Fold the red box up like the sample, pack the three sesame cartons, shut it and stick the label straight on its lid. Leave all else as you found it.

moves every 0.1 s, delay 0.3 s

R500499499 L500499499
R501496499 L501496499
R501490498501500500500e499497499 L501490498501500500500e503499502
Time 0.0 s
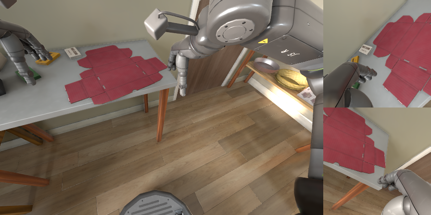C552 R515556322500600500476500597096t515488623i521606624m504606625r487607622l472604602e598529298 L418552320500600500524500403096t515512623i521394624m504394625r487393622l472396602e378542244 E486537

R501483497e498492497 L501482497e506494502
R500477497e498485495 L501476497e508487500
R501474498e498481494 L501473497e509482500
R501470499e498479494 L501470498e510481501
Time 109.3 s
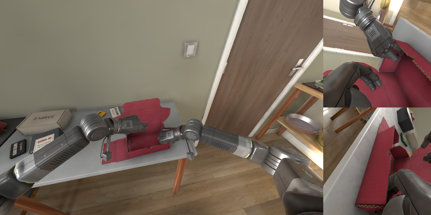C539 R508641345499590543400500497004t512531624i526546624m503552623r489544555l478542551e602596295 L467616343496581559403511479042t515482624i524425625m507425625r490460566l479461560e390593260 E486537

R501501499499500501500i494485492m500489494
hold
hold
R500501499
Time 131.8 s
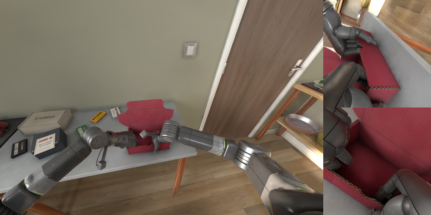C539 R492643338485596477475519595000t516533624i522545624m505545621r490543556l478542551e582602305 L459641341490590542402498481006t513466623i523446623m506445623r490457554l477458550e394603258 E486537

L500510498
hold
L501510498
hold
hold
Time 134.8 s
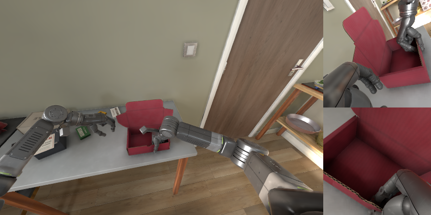C539 R492643337486594467475529592000t515532624i522544624m505544621r490543556l478542551e580601306 L432619346528596505423525441030t515476625i523431625m506431625r490460566l479461559e388594258 E486537

hold
L500500502
hold
hold
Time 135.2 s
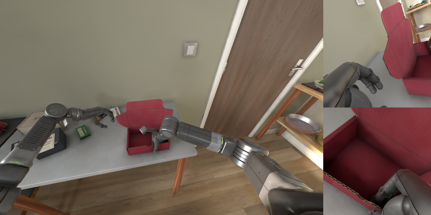C539 R492643337486594467475529592000t515532624i522544624m505544621r490543556l478542551e580601305 L429618360542590509439535429030t515476625i523431625m506431625r490460566l479461559e394594264 E486537

hold
hold
L500501502
hold
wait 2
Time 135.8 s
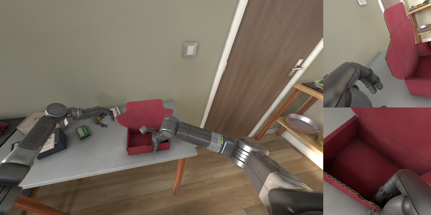C539 R492643337486594467475529592000t515532624i522544624m505544621r490543556l478542551e580601306 L429618360542590509440535428030t515476625i523431625m506431625r490460566l479461559e394594265 E486537

L516500504
L529499506501499500500e505503503
L531500499501499499500e501506496
L520501489
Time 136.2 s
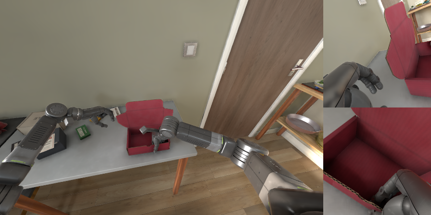C539 R492643337486594467475529592000t515532624i522544624m505544621r490543556l478542551e580601306 L429618360542590509440535428030t515476625i523431625m506431625r490460566l479461559e394594265 E486537

L509503478500499499500
L503503472
L504503470500498501500
L510502471501497503500i501502500
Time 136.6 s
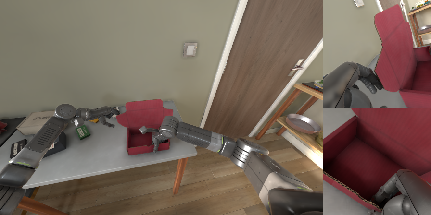C539 R492643337486594467475529592000t515532624i522544624m505544621r490543556l478542551e580601305 L439618359542590511441536428030t515476625i523431625m506431625r490460566l479461559e394596263 E486537

L519498479503496504500
L528493488505495506500
R503514498496500498500 L533489500507497507500i501502500
L535488509510499508500i501500500
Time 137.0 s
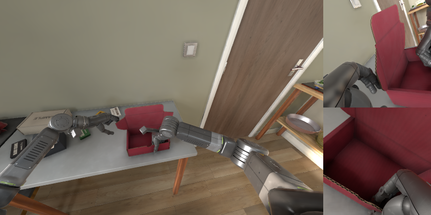C539 R492643337487594467474529592000t515531624i522543623m505544621r490543556l478542551e580601306 L441619348540591513442536427031t515476625i523429625m506431625r490460566l479461559e388599252 E486537

L535491518513502508500i501498501
L534497523514503508500i501496501m501499501
L529501530513505508500i500498500
L519505532511505507500m502497501
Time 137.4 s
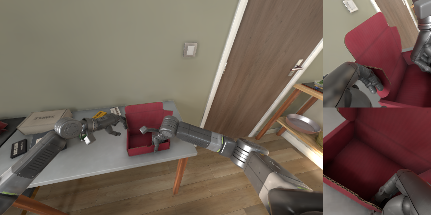C539 R492643337487593467475529592000t515532624i522544623m505544621r490543556l478542551e580601306 L452616347530592524443538427028t515476625i524434625m505432625r490460566l479461559e389600252 E486537

L509505523507504505500
L503503510m501496501
Lm500496501
hold
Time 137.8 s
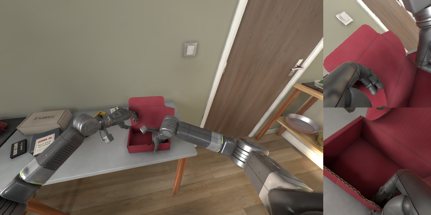C539 R492643337486593467475529593000t516532624i522544624m505544621r490543556l478542551e580601306 L462616358522589539435543438029t515476625i524431625m506433625r490460566l479461559e396602261 E486537

hold
R502512495t501518494i499495497m500496498 Lt500505499i500495500m499492500
R502511495t500501500i500501500m500499500 Lt500505500m499490500
R501509495t500499500m500501500 Lm499490500
R502506495t500499500i500502501m500503500e499498502 Lt500502500
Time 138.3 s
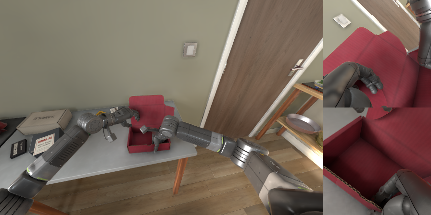C539 R492643337486593467475529593000t516532624i522544624m505544621r490543556l478542551e580601306 L463617360521589541433544440030t515476625i524431625m507431625r490460566l479461559e398602262 E486537

R502504495t500500499i500503501
R502502496t500499500i500504501m500504501 L499498498499500499500
R502501496t500494500i500517501m500514503r500498503l501498502 L495497486494500497500
R502499497t500489500i501524501m500518503r500497504l500499503 L490496473488501495500m499499501
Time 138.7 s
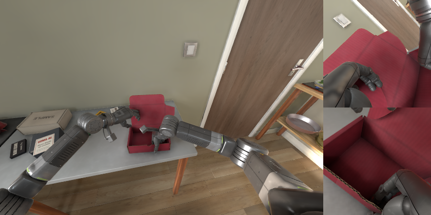C539 R492643337487593466475530592001t515528625i522545623m505544621r490543556l478542551e580600306 L463617360521589541433544440041t515480625i524426625m506424625r490460566l479461559e398602262 E486537

Ri502529500m501520503r500498507l501498505 L487498467486498497500
R501500498t500497500i501526500m501524504l500500504 L487500469487495500500m500502500
R501496497t500503500i501521500m502522504r500500504 L488501472487492502500m501504500
R501490496t500506500i501515501m502520504l500500502 L489501474487490503500
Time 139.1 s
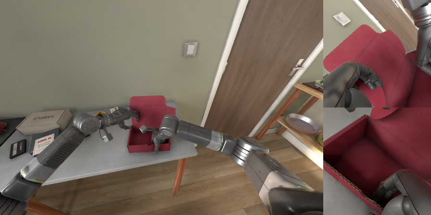C539 R493642335488593464475532591016t515523624i522555623m505553621r490541558l478540553e580600306 L461616354525591533434541437042t515481624i524426625m506421625r490460566l479461559e395601259 E486537

R501486496m501515503r500500502 L494502478487489504500
R501480496i501494502m501508502r500500503 L500503482487488504500
R501468495500504500500i500488502m499493500r500500502l500500501 L505502486487487503500
R502459495501507500500i500488501m499488499 L509502488488486502500
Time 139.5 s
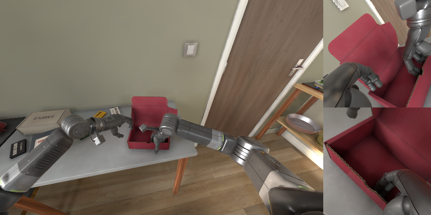C539 R493640335488593464475532591041t515522624i523581623m507575624r490541564l478540557e580599306 L456616342521596519441528424041t515481624i524426625m506424626r490460566l479461559e389599254 E486537

R504465498504501501500i500492500m499489499 L513503490488486502500
R507478501507491502500 L515504492488486502500
R512488504508485503500m500497500l501499501 L516504494488487502500
R517491506509484503500m500499500 L517504495488487502500e517498520
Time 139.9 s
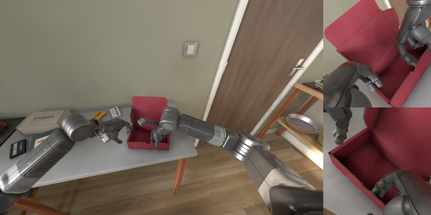C539 R493628333486593465480532593035t515524624i524573625m507576626r490541567l478540558e580595309 L457618335515599504456511411040t515481624i524426625m507425626r490460566l479461559e390598255 E486537

R522493509510484503500 L518505496488487502500
R524494510510485503500 L518505498489486501500
R525495511509485504500 L520507498489486500500
R525497511509485504500e531487484 L521507499489486499500
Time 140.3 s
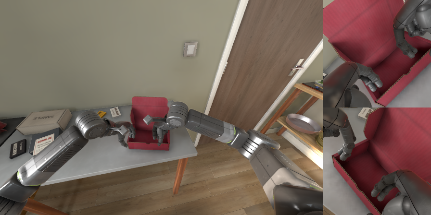C539 R498622335488596474463520591030t515524624i524569625m506569625r490541567l479539559e587592307 L463620332514599490474494404040t515481624i524426625m507425626r490460566l479461559e396598263 E486537

R526498512508484505500 L523508501489486499500
R527499513507484506500 L523508501490487499500
R529500516506485507500 L515505500493492499500
R531499518506485508500
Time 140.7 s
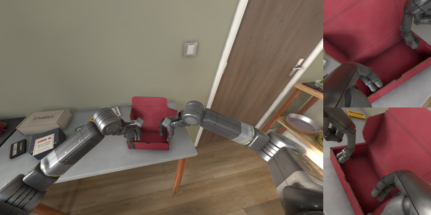C539 R508620340488598484444506582030t515524624i524569625m506570625r490541567l479539559e600588301 L471623331517596477493478403040t515481624i524426625m507425626r490460566l479461559e405599270 E486537

R532499520506485508500
R531499522507484508500
R528499524507484508500
R523499525506485508500 Lm499497500
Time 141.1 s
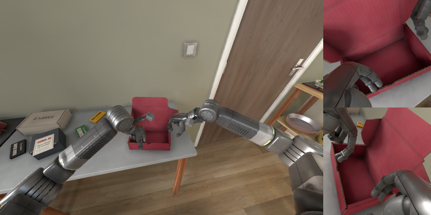C539 R519620347481598490427493568030t515524624i524569625m506570625r490541567l479539559e611583294 L478625332521593470505468405039t515481624i524426625m506427625r490460566l479461559e412600274 E486537

R514499526505489508500
R507499529504493508500
R501498534502502509500 Lm500497501
R499497537499509509500 L499500499
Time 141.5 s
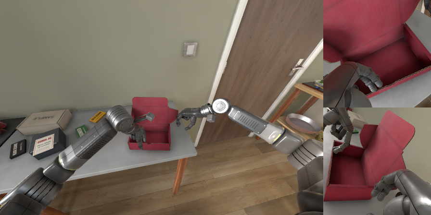C539 R531620358472596493416479550030t515524624i524569625m506570625r490541567l479539559e613583291 L478625332521593470505468405039t515481624i524426625m506427625r490460566l479461559e412600274 E486537

R498498525499508506500 Lm500497502
R499498509
R499499500 Lm500496502
hold
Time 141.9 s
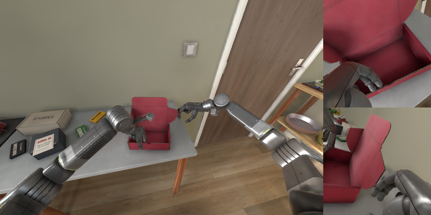C539 R532620372459591495420467549030t515524624i524569625m506570625r490541567l479539559e606588296 L478625332521593470505468405040t515481624i524426625m506426624r490460566l479461559e412600274 E486537

hold
Lm501496502
hold
R498498499 Lm501495502
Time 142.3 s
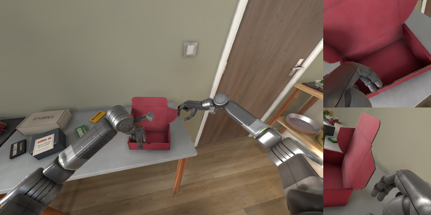C539 R532620375458591497422465552030t515524624i524569625m506570625r490541567l479539559e605589297 L478625332521593470505468405040t515481624i524426625m506427625r490460566l479461559e412600274 E486537

R497497499
hold
Lm500494501
hold
R500499499
L500504502500502500500t500495500i500505500m500503501
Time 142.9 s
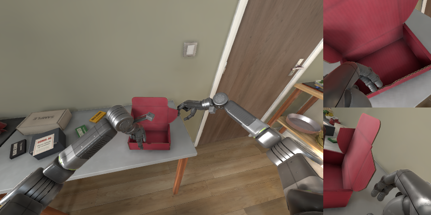C539 R531619375458591497422465552030t515524624i524569625m506570625r490541567l479539559e605589297 L478625332521593470505468405040t515481624i524426625m506426625r490460566l479461559e412600274 E486537

L501509509501508500500m500504500
L502517512501511499500m500504501
L501526510500508499500t500496500i500505500m500501502
L500533505t500496500i500505500m500497505
L499540501t500496500i500505500m501492509
L498537499t500496500i500505500m501492508
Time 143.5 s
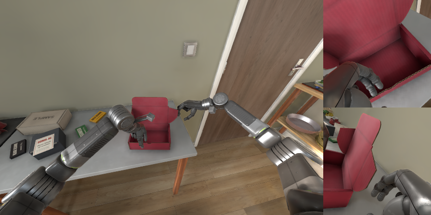C539 R531619375458591497422465552030t515524624i524569625m506570625r490541567l479539559e605589297 L478627335519593470497470405026t515476624i524431625m506440621r490460566l479461559e413600275 E486537

L498514500500500499500t500495500i500505500m500503501
Lt500495500i500505500m500505500
Lt500499500i500505500m500504500
L500499499t500502500i500505500m500505500
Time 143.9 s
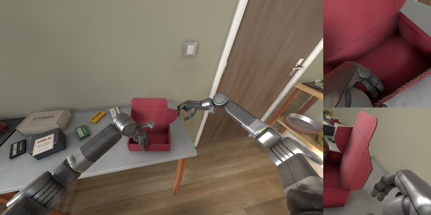C539 R531619374458591496422465552030t515524624i524569625m506570625r490541567l479539559e605589296 L478640337518593468494468405020t515472624i524436625m506439625r490460566l479461559e415604272 E486537

Li500505500m500505500
Li499505500m500505500
Li499506500m500503500
R494499498500504500500 L500501499t500493499i499503499m500502499
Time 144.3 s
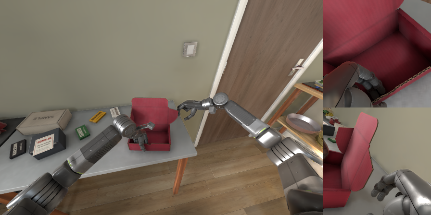C539 R531619374458591497422465552030t515524624i524569625m506570625r490541567l479539559e605589297 L478641337518593468494468405011t515470624i524442625m506445625r490460566l479461559e414604272 E486537

R482499496500510501500 L500505500t502480494i498508496m499507496r500500498l500499498
R479499489501511501500 L499510500t500495500i500501500m501500500r499500500l500500501
R490498477501507501500e518494485 L499512500t500495499i500502500m500502500l500500501
R501500468e525490479 L498514500t502483494i499506498m500505498r500500498l500500499
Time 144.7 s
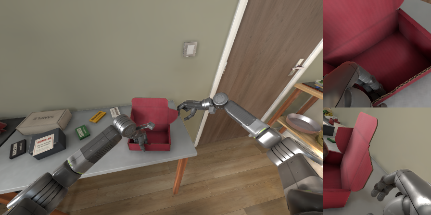C539 R530619374458591497423465553030t515524624i524569625m506570625r490541567l479539559e605589296 L478642337518593468494468405006t515470624i523448626m506450625r490460566l479461559e415604272 E486537

R504501464500502500500 L498513499499500501500t503470487i497510495m499509495
R496501467501503498500 L498512497t504467486i497510495m499508495l501500497
R485498473503504495500i500498500 Lr500500497l501499497
R473493481506504494500i500498500
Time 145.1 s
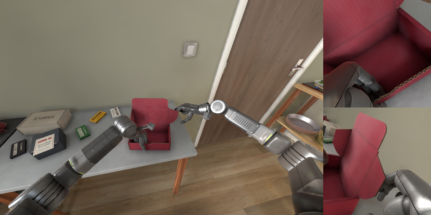C539 R526619367457590503429464561031t515524624i524570625m506570625r490541567l479539559e612587291 L479643339519593469494470405000t515469624i522454624m506455622r490460565l479461559e415605273 E486537

R464487491509503494500 Li501508496r500500497l500500498
R461487503512501494500 Lr500500497l500500498
R459491513515499494500i501503501
R461497521517497494500i501504501 Lr500499497l500499498
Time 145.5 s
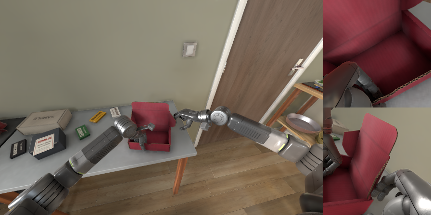C539 R522619356462592509431465563029t515524624i523568625m506570625r490541567l479539559e616583287 L478643339518593469494470405000t514468624i518456622m505455621r490460562l479460556e415605273 E486537

R468504528515495494500
R479506528511495495500i500501500
R489504518506497497500 Lr500499499l500499498
R496501506m501503501
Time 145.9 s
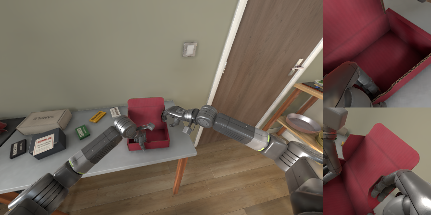C539 R508616360469591527428459556029t515524624i524569626m506568625r490541567l479539559e607590294 L478643339518594470494471405000t515468624i518455623m505455621r490460559l479460553e415605272 E486537

Rm500504501
Lr499499499
R499499500t500498500i500502500m500506501 Lt503475491m500507497
R500498495498499500500t500492500i500507500m500512501 L499510496t501490497i501503498m500503499r500499500
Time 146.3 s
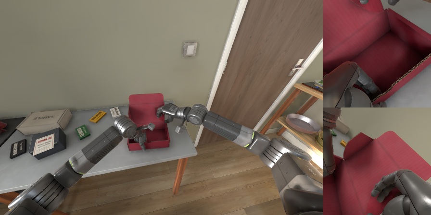C539 R503617368471589535424457548029t515524624i524570626m506567625r490541567l479539559e601592299 L478643339519594470495471405000t515468624i518455623m505455621r490459557l478458551e415605272 E486537

R503498488495498501500t500487500i500513500m500520500 L499508496t500501500i500499500m500499500r501501501
R505497484493497502500t500483500i500516500m500525499 L499506496t500501500m501498500
R507498484492497502500t500486500i500513500m499523498 L500504495t500501500i499498501m500497501
R509497487492497501500m499516498 L499502496t500501500i499497501m500496501
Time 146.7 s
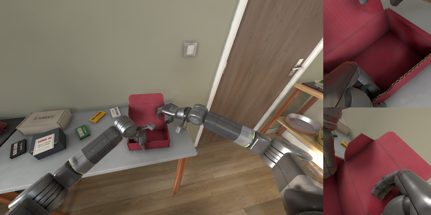C539 R503617366471590533423457548039t515520624i524574626m507575626r490541567l479539559e601592299 L478643339519594470494470405000t515468624i518454623m505456621r490458556l478458551e415605272 E486537

R512498489492497500500 L499500496t500504500i499489502m501488503r500500502l500501501
R516498492493497500500t500499500m500503500 L499498497t500510500i501474503m501478503r499501504l501503503
R520499494494497499500m500498500 L499497498t500515500i504469502m502470504r499501503l501502505
R524500496495497498500m500495501 Lt500516500i506464499m502465502r499501506
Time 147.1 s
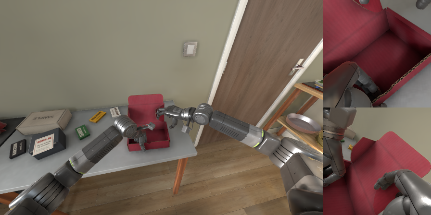C539 R506616360468592522422461549074t515505624i524589626m506600624r490541567l479539559e606588296 L478643338518593468494469405002t515471624i518453623m505454620r491459557l478458551e415605272 E486537

R525500498496498498500m500491501 L498501498t500516500i508463497m502463500l500500502
R525501499496498499500m500491501 L498498497t500515500i509465495m501460498r500500505l500500502
R522501500496498499500m500493501 L498493495t500509500i507474496m501466497
R514500501 L499488495t500503500i504485498m500474498r500500502l500500502e496494502
